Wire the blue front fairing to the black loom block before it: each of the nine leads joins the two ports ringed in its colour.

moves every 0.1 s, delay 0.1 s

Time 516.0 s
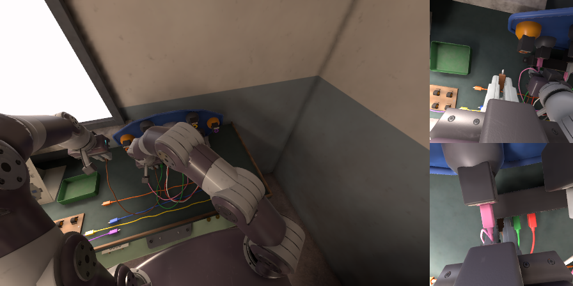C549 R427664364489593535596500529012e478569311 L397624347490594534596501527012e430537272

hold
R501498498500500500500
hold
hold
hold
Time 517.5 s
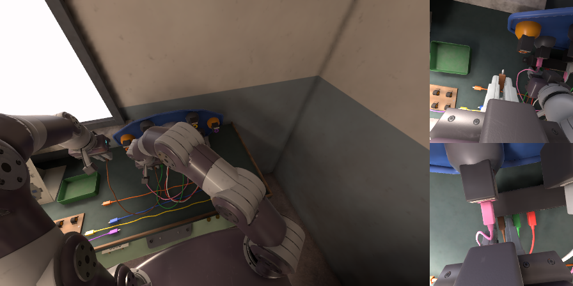C549 R427661362490593535596500528019e479568310 L399624348490594534596501527012e431537272

R519479489 L516498504
R523470493499501500500 L520499506
R521453497499503500506 L524499508
R527451500499510500500 L527499509
R540464501500520499500 L529499509
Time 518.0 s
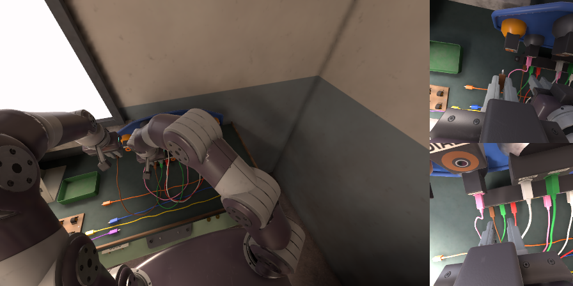C549 R438643359491593535597501523025e490553305 L409624351490594534596501527012e434537273

R549482502500527499500 L529499509
R552493502500529499500 L529499510
R553502501499530499500 L528499510
R554507500499530499500 L526500510
R553511500500530499500 L523500508
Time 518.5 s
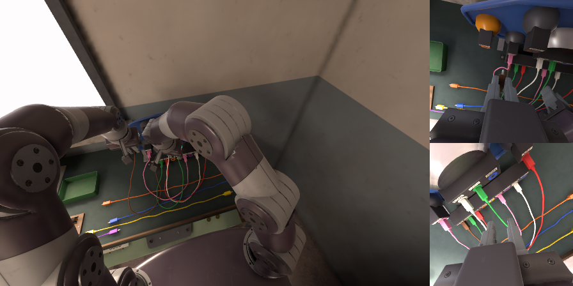C549 R463640360509594534596501474025e500547303 L423624357490594534596501527012e438537276

R553514500500530499500 L521500508
R553515500500529499500 L517499508
R553515499500529499500 L512500508
R552516499500530500500 L508500508
R552518498500530500500 L505501509
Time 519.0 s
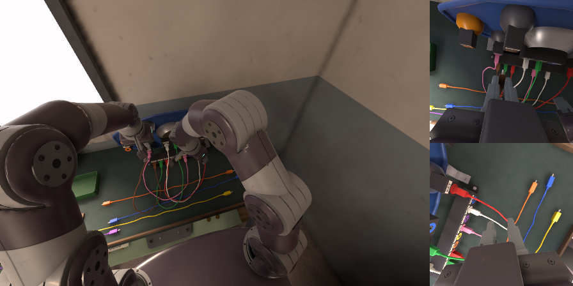C549 R489648360524594525571501429025e506547307 L431625361490594533596501527012e440539279

R552519498500530499500 L502501507
R551520498500530499500 L500500505
R544517498500526499500 L500500503
R534512498500519500500 L500500503
R521508498500512500500
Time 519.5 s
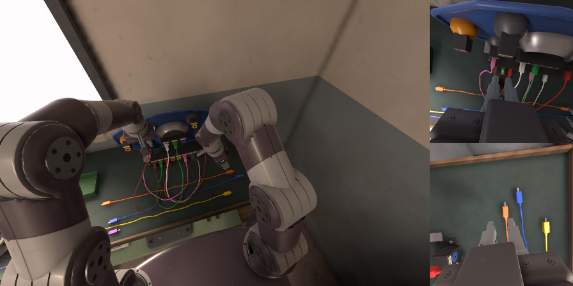C549 R512657359532594511531500405025e513550314 L431626364490594534596501527012e440540282

R509503498
R502500499
R500499499500500499500
hold
hold
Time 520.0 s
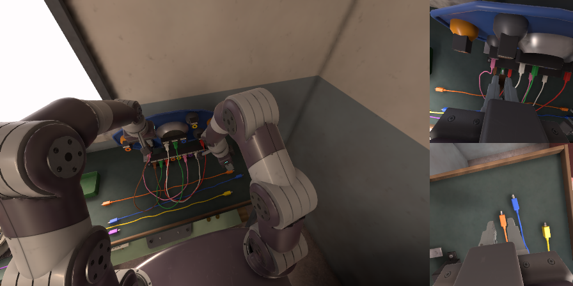C549 R515658359533594509527500404025e513550315 L431626364490594534596501527012e440540282

L498499503
L496498508
L495498511501500500500
L496498511
L497499511
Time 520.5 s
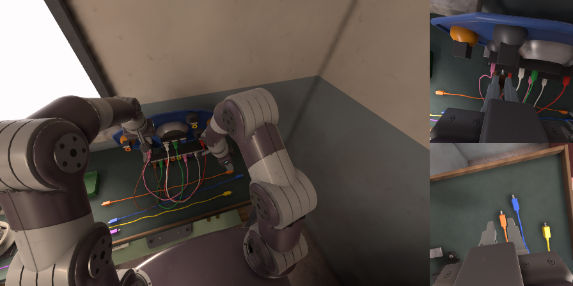C549 R515658359533594509527500404025e513550315 L430625368490594534596500527012e440541284

L497498511
L496498512
L495498516
L495499517
hold
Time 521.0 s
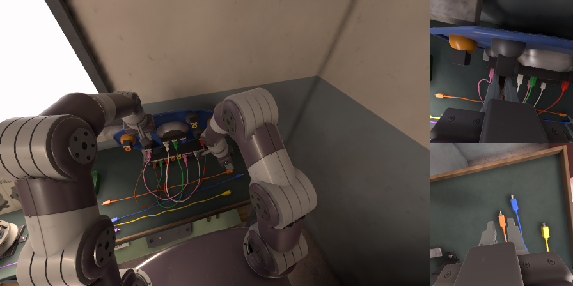C548 R514658360533594510527500404025e512550317 L428625374491594531596500527012e438544292

L496499511
L498499507
L499500502
L500500499
L501500497
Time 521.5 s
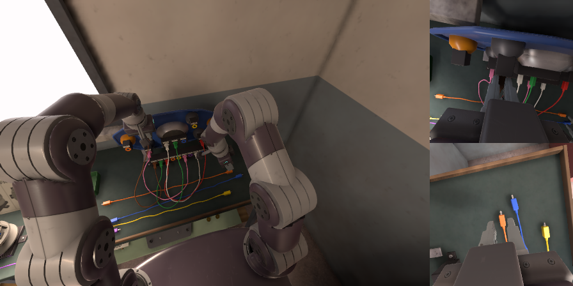C549 R515658359533594509527500404025e513550315 L429625372490594534596500527012e439543289

hold
hold
L501499497500500499510
L501499497500500499507
hold
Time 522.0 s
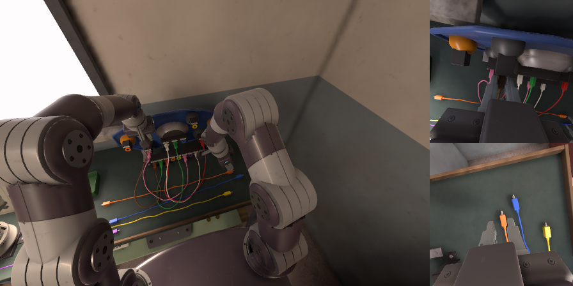C549 R515658359533594509527500404025e513550314 L429625371491593535596500527019e439543287

L501494497
L501486494
L499482490499497500500
L495484485499492500500
L487493480500486501500
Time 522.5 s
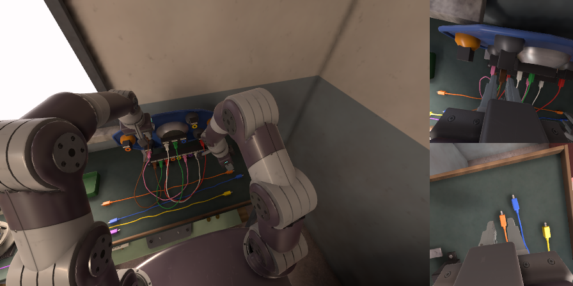C549 R515658359533594509527500404025e513550315 L428620368489594534595500532019e439540283

L478505476500479501506
L473517473500474500500
L472524472500472500500
L473527471499472500500
L473527471499472500500
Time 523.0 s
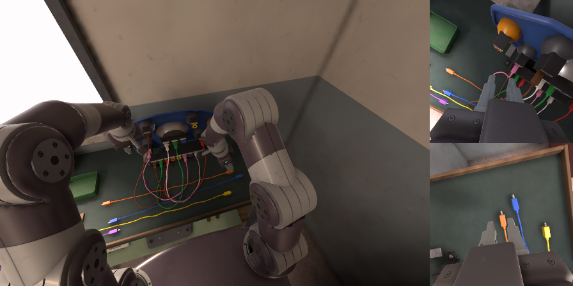C549 R515658359533594509527500404025e513550315 L415628355476594526572500569025e437539279

L473528471500472500500
L473529471500472501500
L473528471500472501500
L474527471500472500500
L474527471500473500500
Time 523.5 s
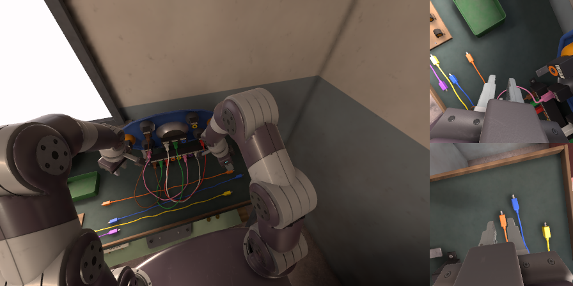C549 R515658359533594509527500404025e513550315 L401643340467594511530499595025e433542283

L475528471500473500500
L475528471499472500500
L475528471499472500500
L478524474500476501500
L484518480500482501500
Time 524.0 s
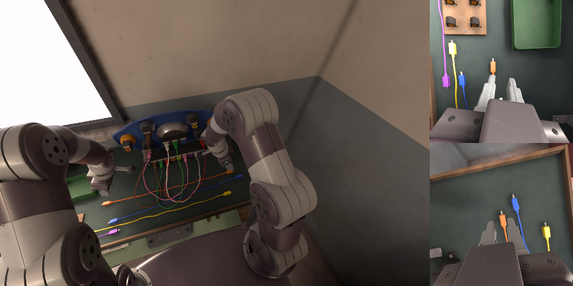C549 R515658359533594509527500404025e513550315 L388658326467594494482500598025e425549289

L491510488500489501500
hold
hold
R501500499 L501500499
R501505499 L501505499
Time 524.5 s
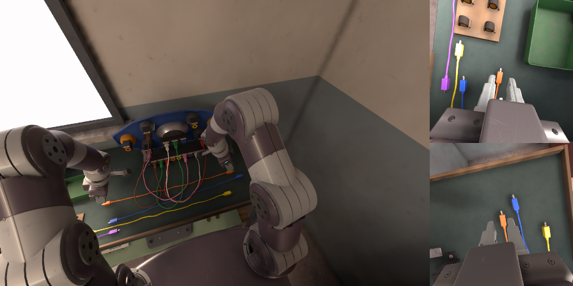C549 R515658359533594509527500404025e513550315 L385661323467594491473500596025e422551290

R501512498500501500500 L501511498500501500500
R501518498 L501517499
R500520498 L501519499500501500500
R501517499 L501517499
R501513499 L500512498
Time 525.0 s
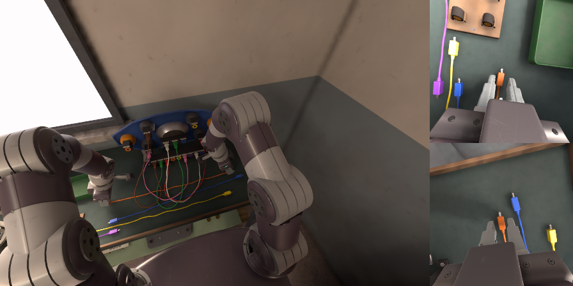C549 R515667358533594509526500403025e511555319 L386669323467594491474501597025e421555294

R501509499 L500508499
R500506499500500501475 L501505499501500500475
L501502499
hold
hold
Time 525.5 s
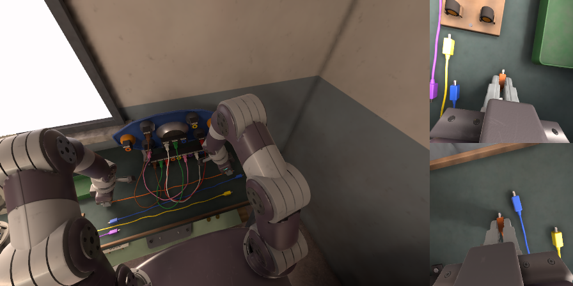C549 R515670358533594509526500403012e511557321 L385671323467594492474500597012e420557295

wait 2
R500488497 L502491498
R500476493500499500500 L504482495500501500500
R505471474500494500500 L508476483500505500500
R511473455500489500500 L512477469499508500500
R515475443500486500500 L514479459499510500500
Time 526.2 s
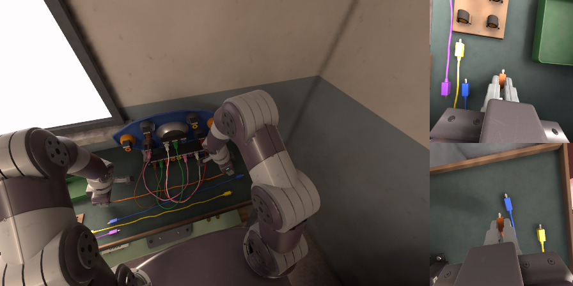C549 R516660348532594512534501406012e515548308 L388663316466594494480500598012e424549286

R513479444500484500500e518473452 L515482456500511500500
R501485463500480500500 L516484461500513500500
R485490488501475501500 L515485471499515500500
R471494509502473502500 L513487486498518499500
R464496521503472504500 L511487502499520499500
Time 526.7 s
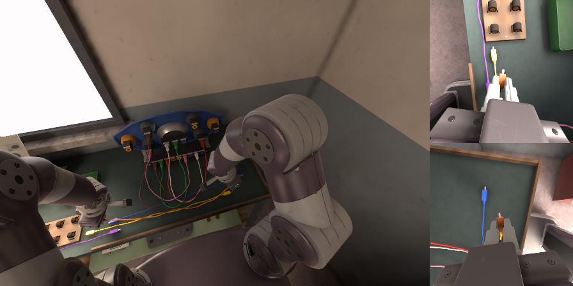C548 R513653336523594526567504426012e519540293 L395655301466594502506500600012e431540269

R462497526503472505500 L509489519499521500500
R461497526502472505500 L508489530500522500500
R461497526501472505500 L507489536500523500500
R460497526500472505500 L507489537500523499500
R460497525499472505500 L507489537500523499500
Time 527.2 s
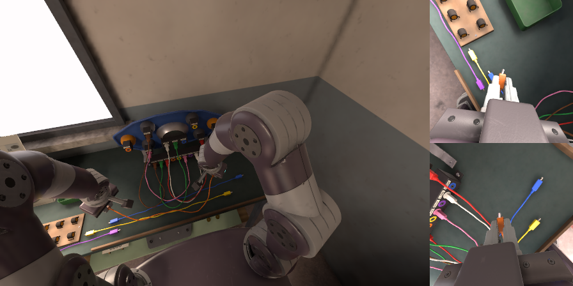C549 R493652349501594534594511467012e515541298 L400650315469594515544501590012e433538270

R462499524498472506500 L507489535501522500500
R468503521499476507500 L506490530501520500500
R474506518499481507500 L506492524500516500500
R478508515499484507500 L506493521500514500500
R477512514500484507500 L506492522501515500500
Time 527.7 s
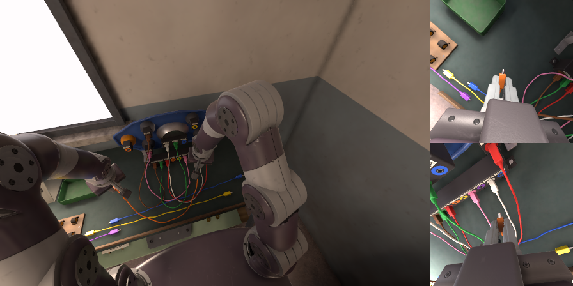C549 R477654359479594526598520506012e510544309 L403645330476594524571501570012e433537274

R475516514501483509500e496525517 L506491525501517499500e499500503
R473518513501484509500e497530514 L506491527500518499500e499501503
R472514507501491507500 L507491531500520500500e497505511
R472508500502497504500 L507490533500521500500
R473503497503500502500 L506491532500520500500
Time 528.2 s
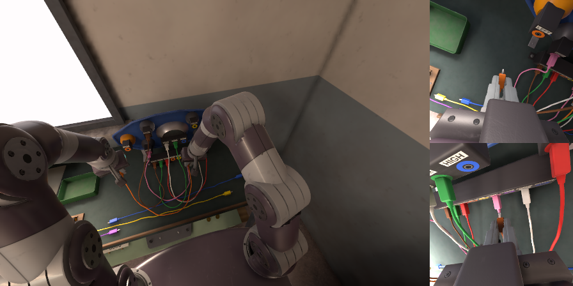C549 R463661364464591522592530526012e506554315 L406640345485594530590500544012e431538278

R474502497502501502500 L505493528501516500500
R476503498 L502496523501511500500
R478507497 L500499518501506500500
R484507498 L499500512500503500500
R491505498 L499500506500501500500
